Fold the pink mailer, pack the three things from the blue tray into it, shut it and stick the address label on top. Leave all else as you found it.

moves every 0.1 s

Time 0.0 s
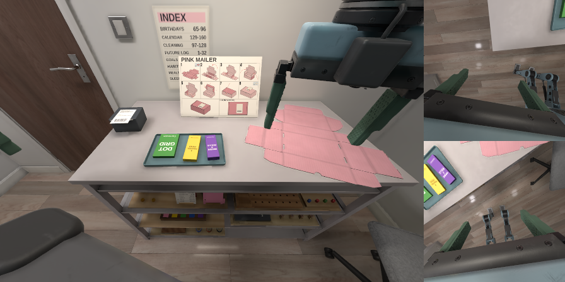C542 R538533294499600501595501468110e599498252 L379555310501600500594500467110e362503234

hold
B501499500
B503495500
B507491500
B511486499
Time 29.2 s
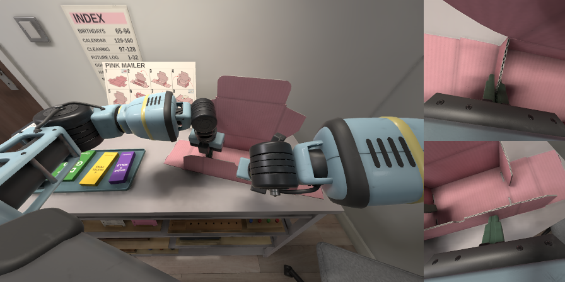C542 R535594315515587547595500468000e596521266 L499604345507598519596499472002e420549319

R506517517492500503500
R505519513491500503500
R503515507493500502500
R501508501
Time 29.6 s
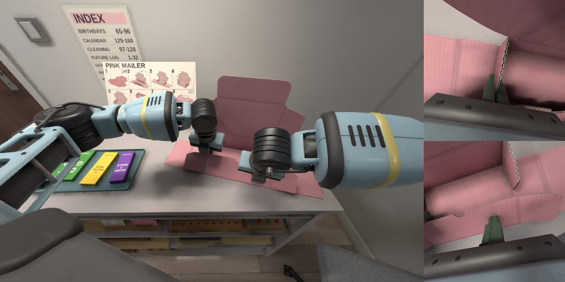C542 R536598321512592538595501469000e596525268 L499604345507598519596499471002e420549319

R497492488495501501500
R493475473493501502500
R495467461490500503500
R502471457488500504500e516482484
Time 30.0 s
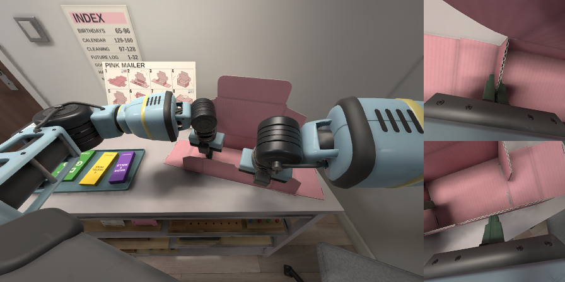C542 R534591313510594532595501468000e598520264 L499604344507598519596499471002e420548318

R520486460488500504500e526490478
R536501466490500503500
R546515474492500502500
R545521481495500501500
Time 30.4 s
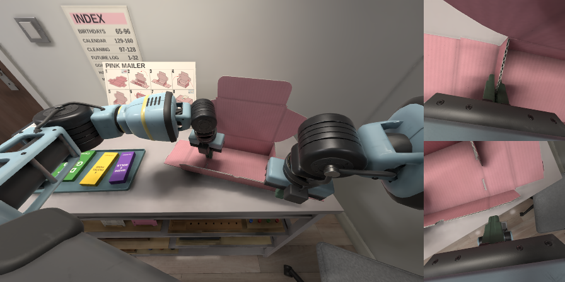C542 R547588296505599516595500468000e612520253 L499604344507598519595499470002e420549319

R528515490
R510506497499500500500
hold
hold
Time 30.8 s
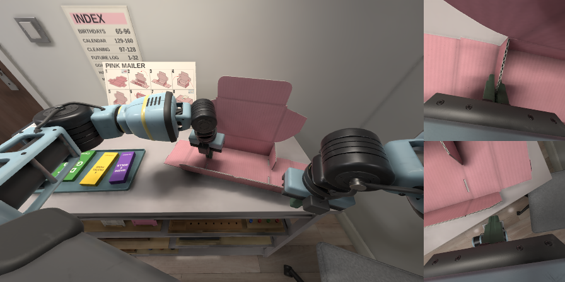C542 R555592293505599514595500468000e618523248 L499604344507598519595499470002e420549319

hold
hold
R500500503
hold
hold
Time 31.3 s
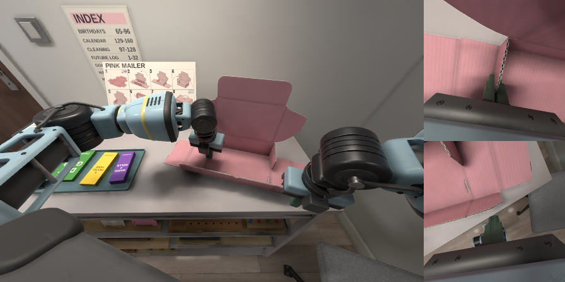C542 R555592294505599514595500468000e618523249 L499604344507598519595499470002e420549319

hold
R507504515500498500500
R513507530500496500500e498505504
R512506536e493504509
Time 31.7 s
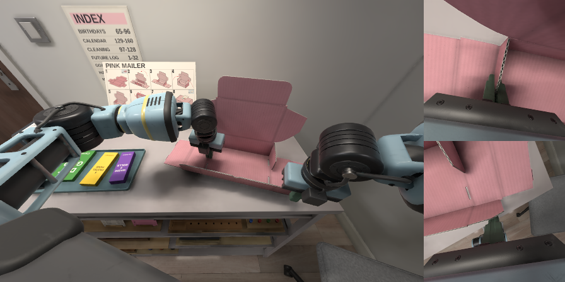C542 R557593300504599514596500471000e617525249 L499604344507598519595499470002e420549319

R506503535500498500500e490503512
R496501534
R488501533
R478501528
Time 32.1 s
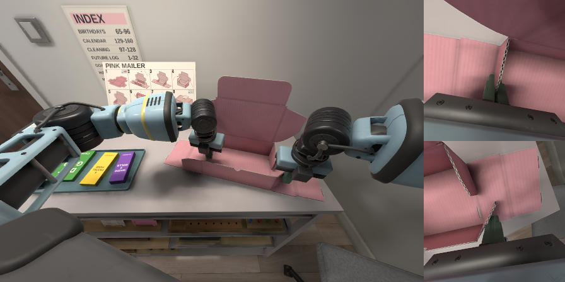C542 R556594314504599514596500473000e611526256 L499604344507598519595499470002e420549319

R472501521
R466502511
R466501504
R479500500
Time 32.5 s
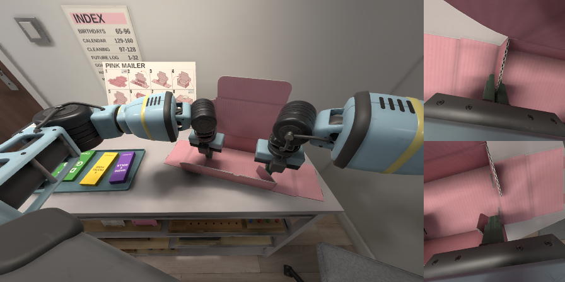C542 R544594319504599514596500473000e601527264 L499604344507598519595499470002e420549318

R494497499501500500500
R505480499507500498500e505482492
R510463499514500496540
R515464499520500495540
